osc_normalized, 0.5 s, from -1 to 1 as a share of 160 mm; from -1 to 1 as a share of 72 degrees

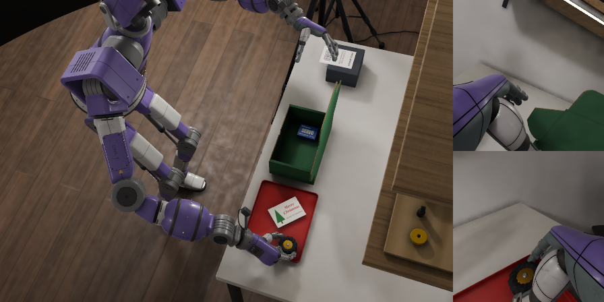R 633 -348 23, 48 57 -67, 77 -64 0, 34, tips 15 12 124, 15 79 125, 6 44 68, -10 40 60. L 561 208 235, 29 -81 -50, -94 -34 0, 96, tips 15 12 123, 21 -106 124, 4 -106 125, -13 -107 122. Base. Camera 786 -908 1654, -24 44 -87, 94 34 -9

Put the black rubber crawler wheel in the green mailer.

[-0.031, 0.077, 0.328, -0.009, 0.005, 0.017, 0.60, 0.008, 0.001, 0.005, 0.000, 0.000, 0.000, 0.000, 0.000, -0.024, 0.000, 0.007, -0.012, 0.000, 0.000, 0.000, 0.000, 0.000, 0.000, -1.00, 0.000, 0.000, 0.000, 0.000, 0.000, 0.000, 0.000, 0.000, 0.000, 0.000, 0.000, 0.000, 0.000, 0.000, 0.000]
